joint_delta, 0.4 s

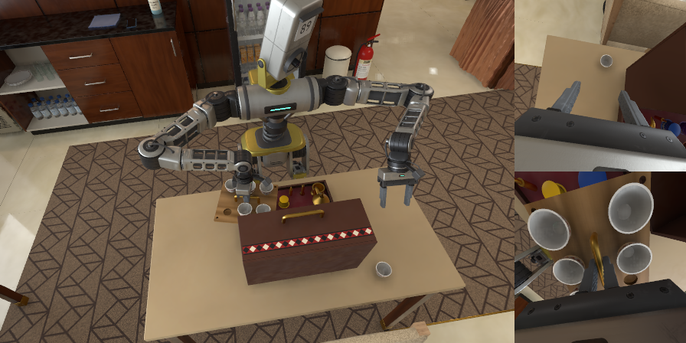R joints 91 52 -102 136 -98 82 10, 297 -167 170, 0 -1 -100, 96 -28 0, 11. L joints 85 74 -81 117 -107 72 40, 474 314 259, 48 -4 -87, -9 -100 0, 70. Torso joints 450. Base. Camera 950 -186 1105, -64 6 -77, 16 99 -5

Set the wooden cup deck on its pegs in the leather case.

R492326503430504488479489 L528501476500508498500500 T496 B500500500
